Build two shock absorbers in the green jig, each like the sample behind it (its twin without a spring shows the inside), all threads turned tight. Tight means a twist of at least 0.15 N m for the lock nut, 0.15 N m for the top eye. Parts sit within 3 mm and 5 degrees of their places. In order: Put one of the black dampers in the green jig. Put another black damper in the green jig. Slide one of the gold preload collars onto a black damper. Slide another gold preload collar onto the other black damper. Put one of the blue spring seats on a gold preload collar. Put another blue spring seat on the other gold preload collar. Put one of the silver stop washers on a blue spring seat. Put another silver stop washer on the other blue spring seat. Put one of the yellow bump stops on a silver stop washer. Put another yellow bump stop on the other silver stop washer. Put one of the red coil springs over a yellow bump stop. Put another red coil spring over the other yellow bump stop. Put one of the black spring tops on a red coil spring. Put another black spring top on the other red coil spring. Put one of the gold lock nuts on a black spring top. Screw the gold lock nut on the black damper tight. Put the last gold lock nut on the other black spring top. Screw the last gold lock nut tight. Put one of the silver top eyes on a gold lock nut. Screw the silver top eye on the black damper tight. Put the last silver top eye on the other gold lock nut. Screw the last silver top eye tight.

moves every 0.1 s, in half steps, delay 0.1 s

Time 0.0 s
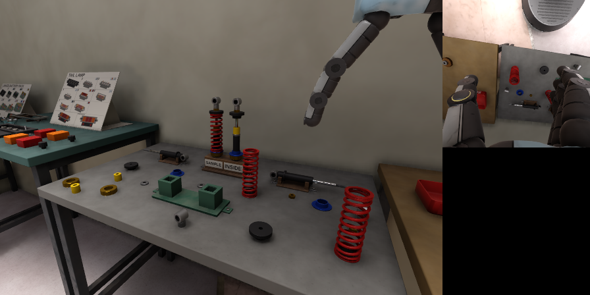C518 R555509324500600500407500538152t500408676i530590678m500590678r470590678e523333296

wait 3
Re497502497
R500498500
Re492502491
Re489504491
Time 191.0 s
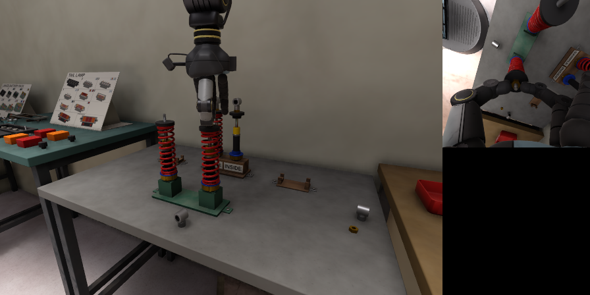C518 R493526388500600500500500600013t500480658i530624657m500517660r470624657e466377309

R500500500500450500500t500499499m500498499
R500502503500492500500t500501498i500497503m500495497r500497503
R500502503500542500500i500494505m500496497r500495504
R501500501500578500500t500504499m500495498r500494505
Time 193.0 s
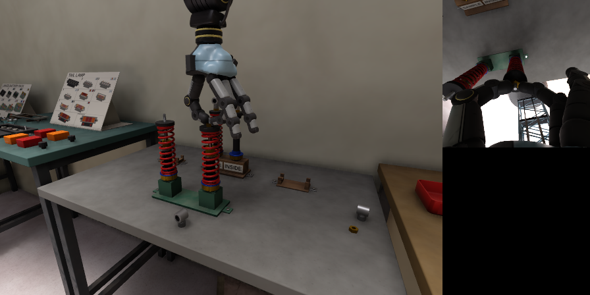C518 R493525387499600501569501427009t500481658i530604672m500514661r470601673e445377317

R499502499500592500500
R499502499500594500500t500507497i500499501m500490495r500499500
R497502500499594499500t500501500i500502499m500499500r500502499
R497502503499582499500t500499500i500503499m500501500r500503499
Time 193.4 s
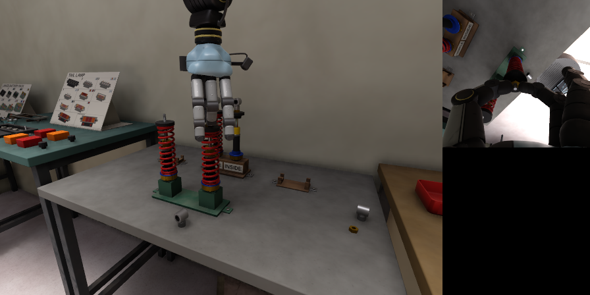C518 R493525387499600501506501400009t500481658i530598675m500514661r470597675e438379321

R499502501499546499500
Rt500498500m500502500
R503500500500500500500m500502500
Rt500495500m500505500
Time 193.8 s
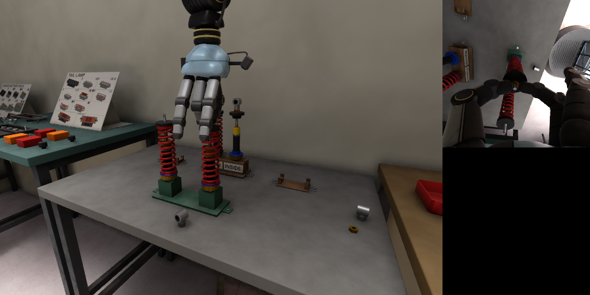C518 R493526387500600500467500405011t500480658i530602674m500515661r470600674e433381324

Rt500494500i500511493m500507500r500512493
Rt500497500i500517489m500505500r500516490
Ri500518487r500516489
R500500500500488500500t500501499r500514490
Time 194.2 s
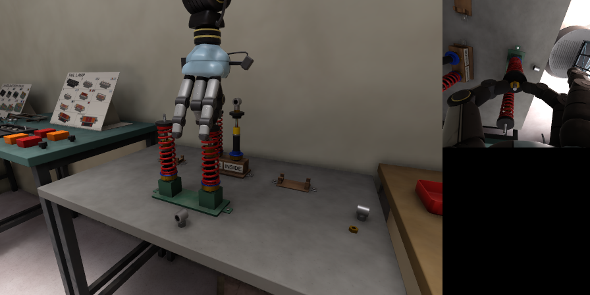C518 R493526387500600500468500405022t500475658i530610668m500521661r470609669e433381324

R500500500500452500500i500505495r500510492
R501500499500420500500t500501500i500508493
R501500499500408500500i500509492m500500499r500502498
R501500501501406501500r500505496
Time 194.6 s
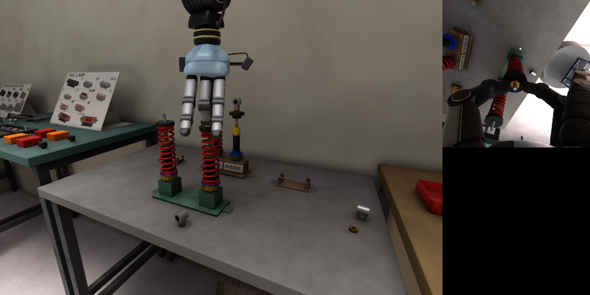C518 R493526387500600500500500400022t500476658i530618663m500521661r470621660e437380322

R501500501500406503500i500504496r500505496
R501500501499406501500r500503497
R500498500500406500500i500503497
R500498500501406501500i500504496r500501499
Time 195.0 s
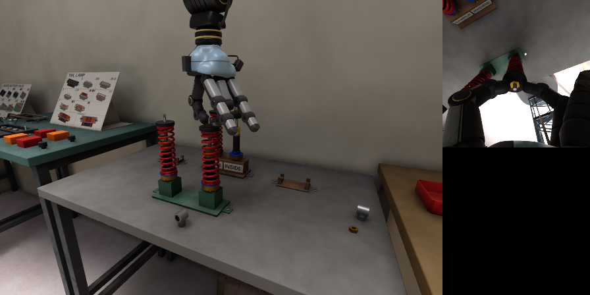C518 R493526387500600500565500424021t500476658i530622659m500521660r470624657e444378319

R500500500501406501500r500503497
R501500501500406500500
R499500501500406500500i500503497
R500500500500408500500
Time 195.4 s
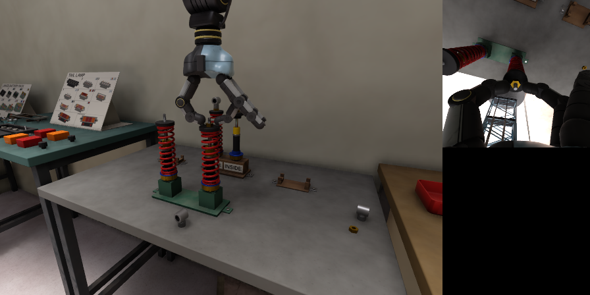C518 R493526387500600500599500486021t500476658i530622660m500521660r470622659e451377315

R503500500499408501500
R501498501500406503500t500503500m500498500r500503498
R499500501501406501500t500505500m500495500
R500500500500406500500t500505500
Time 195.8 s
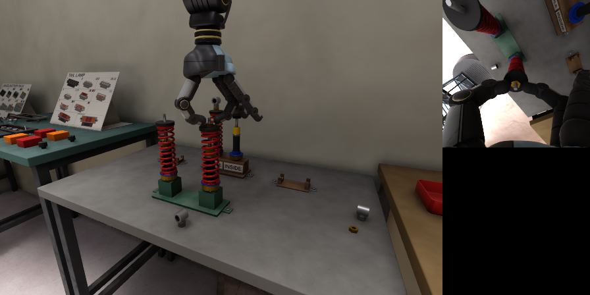C518 R493526388500600500584500554021t500477658i530621660m500521660r470623659e458376313

R499500501500406500500t500504500m500495500
R499500501501418501500t500504500m500495500
R500500500501450501500t500498500m500495500
R501500501500492500500t500500499m500499499
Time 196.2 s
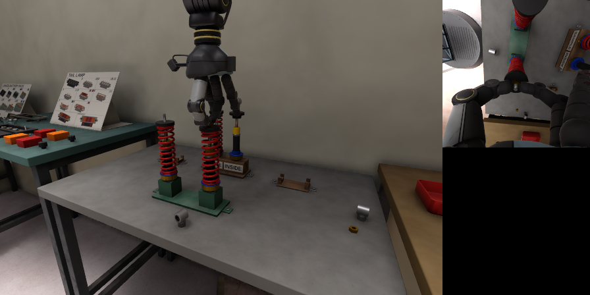C518 R493526388500600500532500595011t500481658i530621660m500515660r470624657e463376310

R501500501500542500500t500502498i500502498m500496497r500497503
R503500500500580500500t500504498i500501499m500496498r500495504
R501500499500596500500i500500499m500495498r500494505
R501500499500598500500t500505498i500500499m500494498r500494504
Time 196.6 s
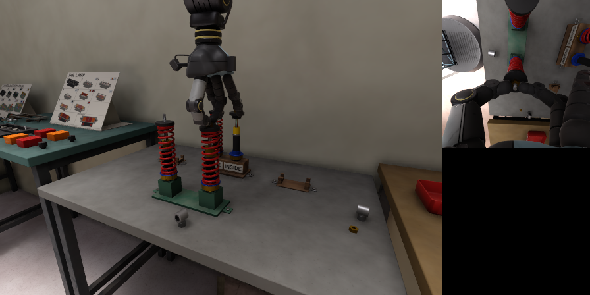C518 R493526388500600501552500585010t500481658i530620661m500514660r470622659e462376311

R503500497500596500500i500500499m500493497r500495504
R503500497500596500500t500506497i500502498m500492496r500496503
R500500497499596499500t500507497i500503498m500491496r500497503
R500502497499594499500t500507496m500491495r500497502
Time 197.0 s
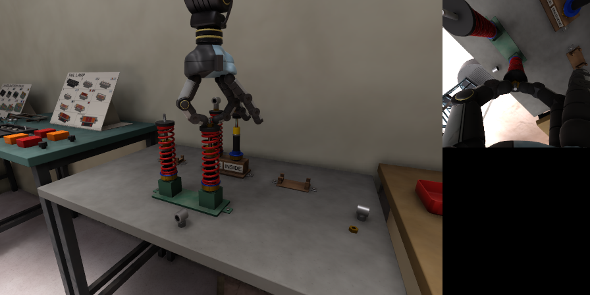C518 R494526388499600501596500528010t500481658i530614666m500514660r470616664e455376314

R500502497500586500500i500503497m500490495r500497502
R500502497500576500500t500508496m500489494r500497502e483502508
R500502497500570500500
R500502497500570500500t500509495i500502498m500487493r500497502
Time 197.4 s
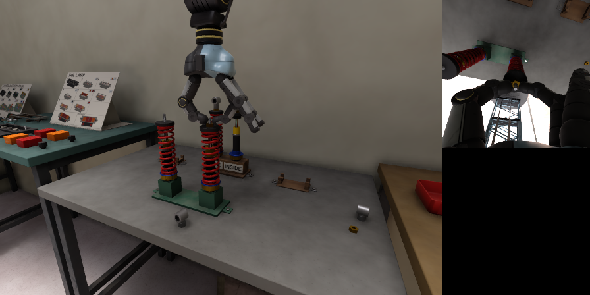C518 R494526387499600500593501464010t500481658i530614666m500514660r470612666e449377316

R500502497499570499500
R497502497499568499500i500504497m500486492r500497502
R497502497500568500500
R499502499500568500500t500511494i500504497m500484491r500497502
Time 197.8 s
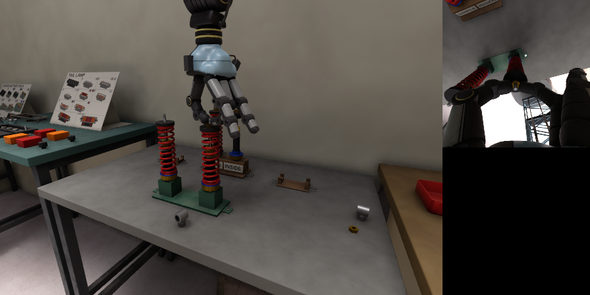C518 R493526387500600500563500422010t500481658i530611668m500515660r470610668e444378318

R500502500499546499500
R500502500499518499500i500502498m500483490r500497502
hold
R501502499500500500500t500513493i500502499m500481489r500497502
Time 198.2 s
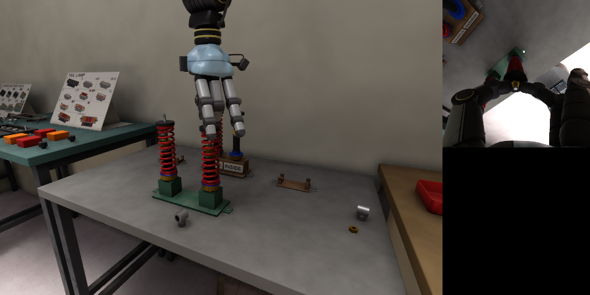C518 R493526387500600500534500406010t500481659i530611668m500515660r470607670e441378320

R501502499500502500500
R501502499500516500500t500513492i500503498m500480488r500497501
R500502497500534500500t500514492m500479487
R499502499500544500500i500499500r500497501
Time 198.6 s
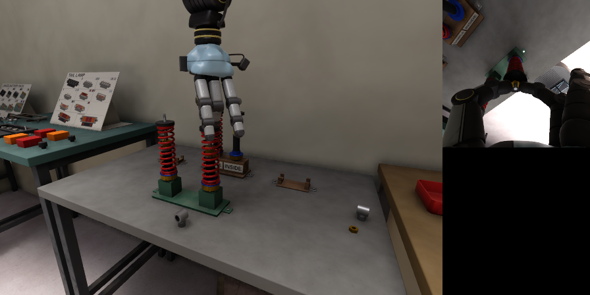C518 R493526387500600500529500404010t500481659i530612667m500515660r470604672e440378320

R499502499500544500500t500515491m500478486r500498501
R501502499500530500500i500499501m500477485r500498501
R501502499t500516490i500494504m500476484r500497502
hold
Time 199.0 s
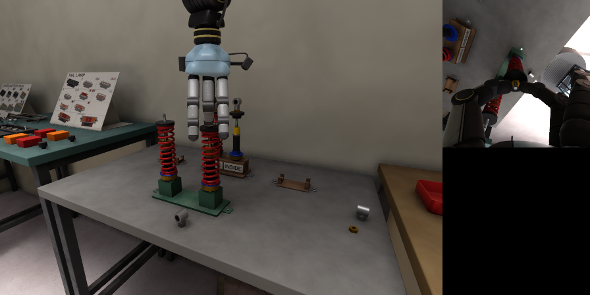C518 R493525387500600501501501400011t500481659i530611668m500515661r470601673e437379321

Rt500517489i500496502m500475483r500497502
Rt500515491i500499501m500478486r500498501
Rt500506497i500501499m500490495r500500499
R500502497499496501500t500499500i500501499m500499500r500502499
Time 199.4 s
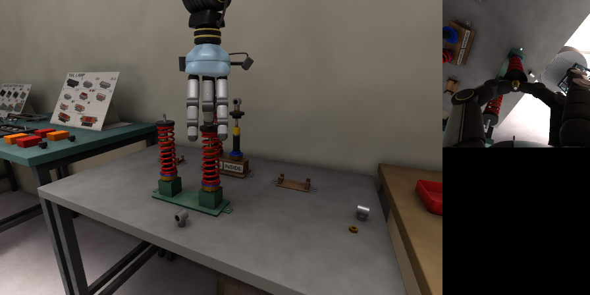C518 R493525387500600501501501400011t500481659i530607671m500515661r470598675e437379321

Rm500501500r500502499
R500502500t500499500i500506496
R500502503500494500500t500499500i500506497m500502500
R500502503500486500500t500497500m500503500
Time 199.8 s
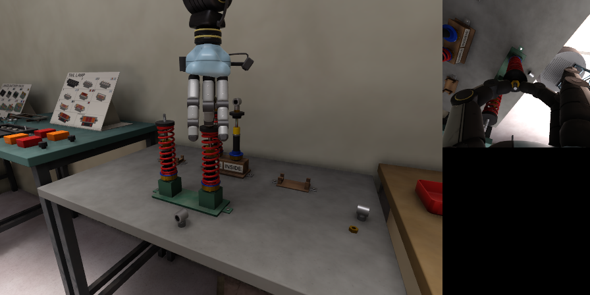C518 R493526387499600500503500400013t500480659i530603673m500516661r470600674e438379321

R501500501500478500500t500493500i500505496m500506500r500506497
R501498501500470500500t500494499i500509493r500514491
R500500500500460500500t500497499i500512491r500516490
R500500500500452500500t500504499i500516488m500498499r500520486
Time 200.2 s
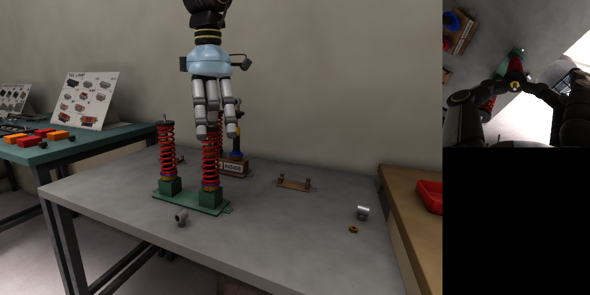C518 R493526387499600500522500402023t500474658i530611667m500521661r470608669e439379321

R500500500500468500500t500508499m500494499
R501500499500492500500t500507500
R500500500500500500500m500495500
R500500500500496500500t500498500m500495500
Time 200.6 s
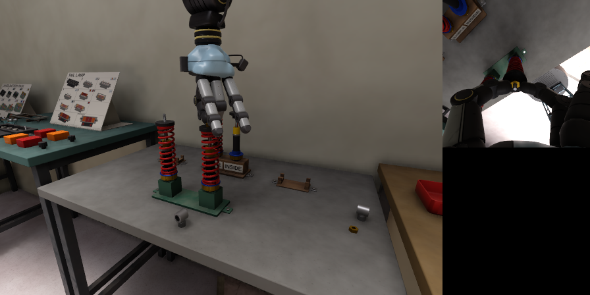C518 R493526387500600500539500408013t500480658i530624657m500516660r470624658e441379320

R500500500500492500500m500495500
R501500499500492500500m500495500
R501500499500494500500t500502499m500498498
Rt500504499i500498502m500496498r500499501
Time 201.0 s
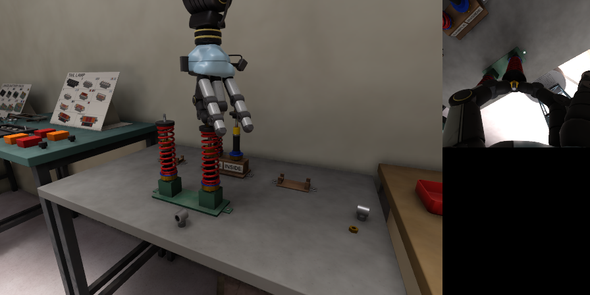C518 R493526387500600500544500410010t500478658i530625657m500512660r470624658e442378320

Rt500505499i500497503m500496498r500498502
R501500499i500496503m500494497r500497503
Rt500505498i500496503m500493496r500497503
Rt500506498i500497502m500492496r500497502
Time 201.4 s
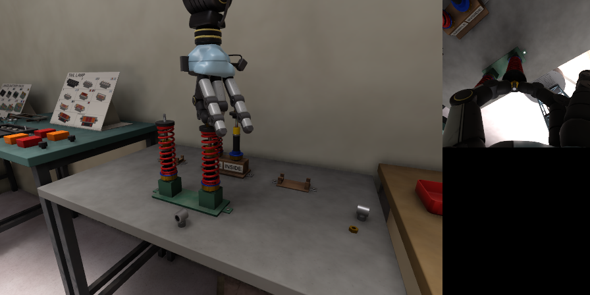C518 R493526387500600500544500410010t500479658i530621660m500513660r470622660e442378320

Rt500506497i500494505m500491495r500497502
hold
Rt500507497i500494504m500490495r500502499
Ri500497502m500489494
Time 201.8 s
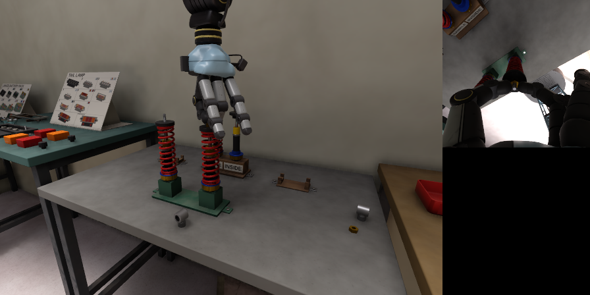C518 R493526387500600500544500410010t500480658i530615665m500513660r470614666e442378319

hold
Rt500508496i500497502m500487493r500500499
Rt500509496r500498501
Rt500509495i500496503m500486492r500496503
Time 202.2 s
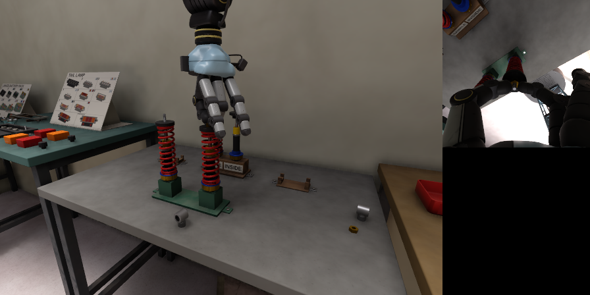C518 R493526387500600500544500410009t500480658i530612667m500513660r470616664e442378319

Rt500510495i500497502m500485492r500493505
hold
Rt500511494i500498501m500484490
Ri500497501m500483490r500497502
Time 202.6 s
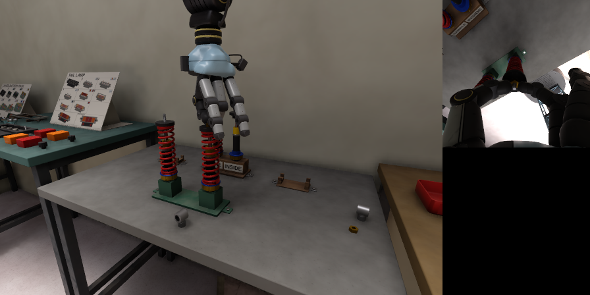C518 R493526387500600500544500410009t500480658i530607670m500512660r470609669e442378319

R500502500500502500500i500497501m500483489r500497502
R499502499500514500500t500512493i500498501m500482489r500497502
R499502499500530500500t500513493i500498501m500481488r500497501
R499502499500538500500
R499502499500540500500t500514492i500497502m500480487r500497501
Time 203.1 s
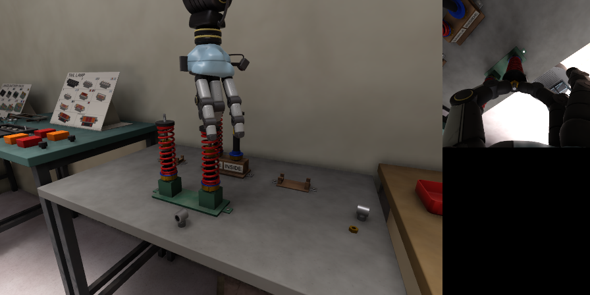C518 R493526387500600500532500405010t500480658i530604671m500513660r470605671e441378320

R500502500500528500500m500479487r500497502
hold
R501502499t500515491i500497501m500477485r500497502
hold
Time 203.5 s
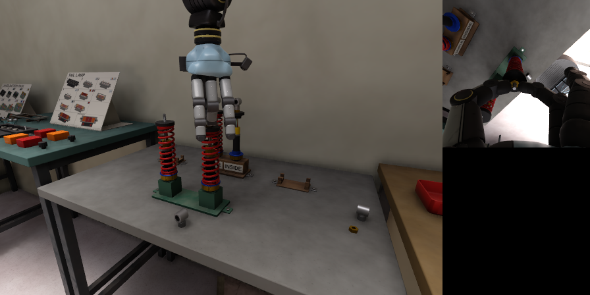C518 R493526387499600501517501401010t500479659i530601673m500513661r470601673e439379321

Rt500514492i500498501m500479487r500497501
R501502499500500500500t500506497i500501500m500491495r500499500
R501502499500498500500t500499500i500502499m500499500r500502499
R501502499500498500500m500501500
Rt500499500
R500490500500502500500t500498500m500502500
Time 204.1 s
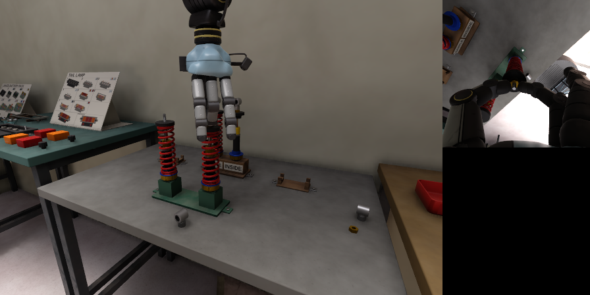C518 R493526387500600501519501402011t500478659i530601673m500513661r470602673e439379320

R500474500500504500500t500497500m500503500
R503466497500500500500t500494500i500506497m500507500r500505497
R510472496499490499500t500497499i500512493m500508499r500513492
R528484492500476500500t500500499i500514491m500506499r500516489
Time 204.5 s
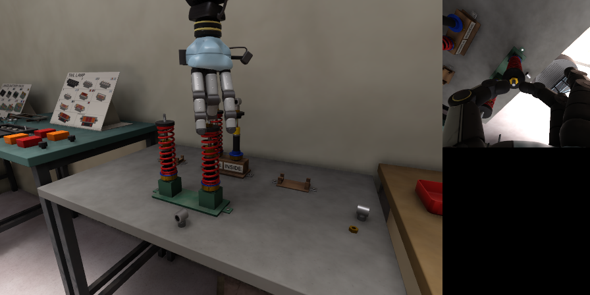C518 R493521386500600501518501402017t500476659i530603672m500516661r470603672e438377318

R548496487499462501500i500514490r500515489
R564512480499448501500i500511492m500501500r500510492
R568524479500436500500t500501500i500508494r500507495
R566530479500430500500t500501500i500505496
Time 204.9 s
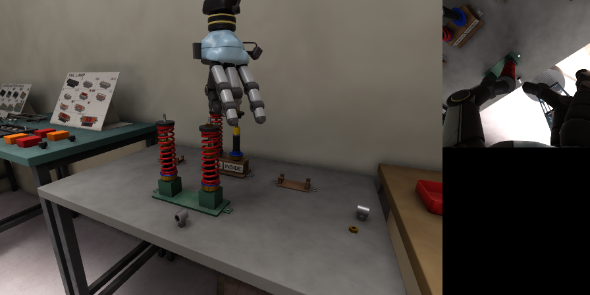C518 R503520384500600500544500410023t500475658i530620661m500522660r470621660e445377317

R563530479500430500500r500502498
R557532482501430501500
R554532482501430501500t500499500m500501500
R553530483500430500500
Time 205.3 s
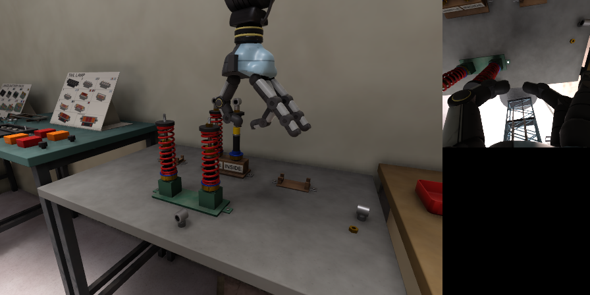C518 R516527380499600500583500445022t500476658i530624657m500522660r470624657e458380318

R550530486501430499500
R547532486500430500500
R549532484500430500500
R547530486501430501500
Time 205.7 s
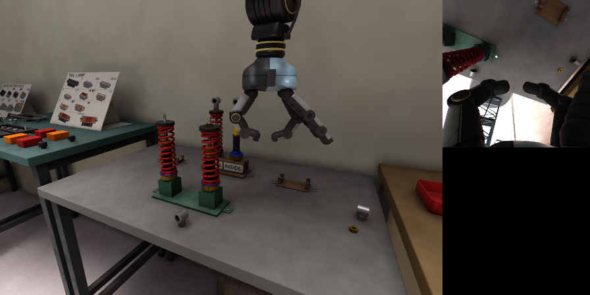C518 R527534376500600500600500495024t500475658i530624657m500523660r470624657e470383318

R544530486501430501500
R544530486501430499500
R544532486501430499500
R544532486500430500500
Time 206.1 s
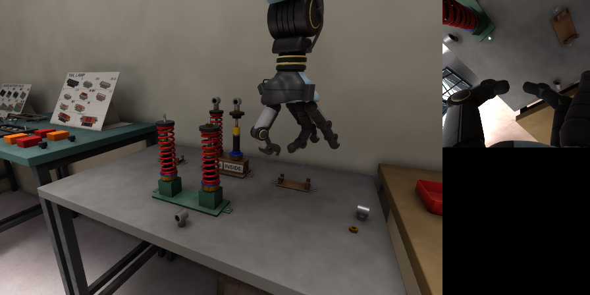C518 R537541373500600500589500546024t500475658i530624657m500523660r470624657e483387316

R547532486500430500500
R547534486501430501500
R547532486501430501500
R546534484500430500500
